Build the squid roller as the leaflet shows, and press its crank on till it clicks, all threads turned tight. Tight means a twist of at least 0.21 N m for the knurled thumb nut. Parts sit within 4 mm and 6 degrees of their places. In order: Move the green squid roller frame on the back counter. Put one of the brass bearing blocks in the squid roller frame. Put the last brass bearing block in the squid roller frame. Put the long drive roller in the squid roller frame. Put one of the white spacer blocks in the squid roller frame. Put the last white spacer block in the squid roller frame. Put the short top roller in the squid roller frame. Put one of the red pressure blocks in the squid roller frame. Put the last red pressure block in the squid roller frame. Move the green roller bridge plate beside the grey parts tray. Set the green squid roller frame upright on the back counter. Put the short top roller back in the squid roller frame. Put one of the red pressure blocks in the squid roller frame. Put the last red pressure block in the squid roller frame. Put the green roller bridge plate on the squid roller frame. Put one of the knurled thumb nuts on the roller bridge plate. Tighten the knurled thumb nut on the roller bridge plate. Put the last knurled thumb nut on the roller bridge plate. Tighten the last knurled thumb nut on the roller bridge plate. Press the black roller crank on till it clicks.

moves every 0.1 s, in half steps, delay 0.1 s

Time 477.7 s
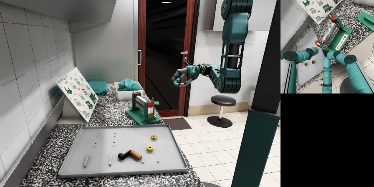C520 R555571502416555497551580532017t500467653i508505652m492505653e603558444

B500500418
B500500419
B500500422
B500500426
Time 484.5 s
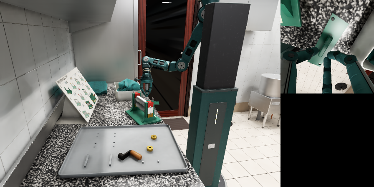C520 R512610557499600501499499600017t500467653i508505652m492505653e575554553

hold
Rt500504500i506504500m494504500
Ri507504500m493504500
Rm493504500
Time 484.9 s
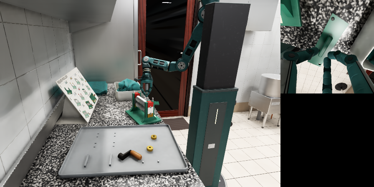C520 R512610557499600500500500600019t500469653i510506652m490506653e575554553

hold
hold
hold
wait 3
R500518500
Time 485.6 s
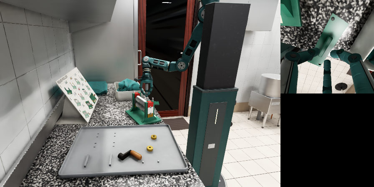C520 R512610557499600500500500600026t500471653i515509652m485509653e575554553

R500536500500498498500
R500542502
R500538502
R500534500
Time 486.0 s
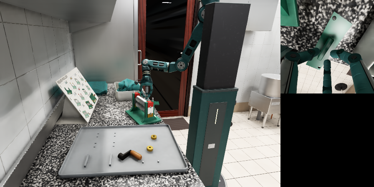C520 R512615557500600500499500600026t500471653i515509652m485509653e574553553

R500528498
R502522498
R502516496
hold
